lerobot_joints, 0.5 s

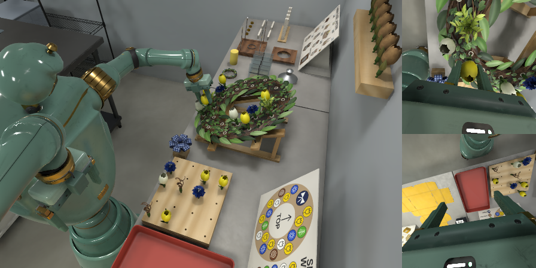R joints 132 42 -80 117 -99 136 -147, 307 -164 432, 0 0 -100, 0 100 0, 110. L joints 143 112 -127 117 107 -102 -49, 357 521 174, 35 0 -94, 94 1 35, 34. Torso joints 363. Base. Camera 662 -338 971, -24 62 -75, 94 35 -1
{"right_j1.pos": 132.3, "right_j2.pos": 42.3, "right_j3.pos": -79.5, "right_j4.pos": 116.7, "right_j5.pos": -99.2, "right_j6.pos": 135.5, "right_j7.pos": -147.4, "right_grip.pos": 100, "left_j1.pos": 143.1, "left_j2.pos": 112.3, "left_j3.pos": -127.1, "left_j4.pos": 117.4, "left_j5.pos": 107.5, "left_j6.pos": -101.6, "left_j7.pos": -48.8, "left_grip.pos": 31, "t1.pos": 363.0, "forward.pos": 0.0, "left.pos": 0.0, "turn_left.pos": 0.0}

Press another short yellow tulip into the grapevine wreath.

{"right_j1.pos": 132.1, "right_j2.pos": 42.4, "right_j3.pos": -79.5, "right_j4.pos": 116.9, "right_j5.pos": -99.1, "right_j6.pos": 135.4, "right_j7.pos": -147.2, "right_grip.pos": 100, "left_j1.pos": 138.0, "left_j2.pos": 110.3, "left_j3.pos": -126.7, "left_j4.pos": 117.3, "left_j5.pos": 103.7, "left_j6.pos": -95.0, "left_j7.pos": -50.0, "left_grip.pos": 25, "t1.pos": 363.9, "forward.pos": 0.0, "left.pos": 0.0, "turn_left.pos": 0.0}
